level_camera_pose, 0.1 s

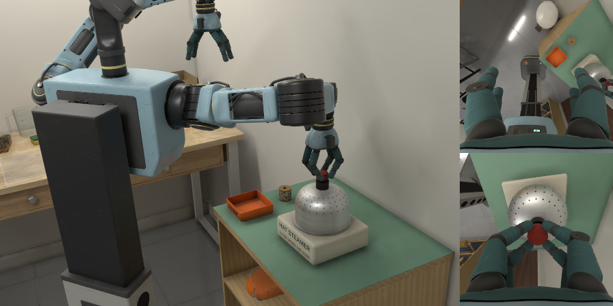R 215 588 1205, 0 100 0, 94 0 35, 13, tips 19 -12 131, 19 16 131, -19 18 131, -19 -13 131. L -86 318 1545, 0 100 0, 91 0 -42, 112, tips 19 66 131, 19 -66 131, -19 -66 131, -19 66 131. Base. Camera 813, -3 39 92, 100 6 0
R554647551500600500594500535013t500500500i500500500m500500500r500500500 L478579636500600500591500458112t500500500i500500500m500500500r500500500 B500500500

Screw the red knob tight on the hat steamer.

R554647551500600500597500476000t500509496i500481493m500482493r500513494 L479579636
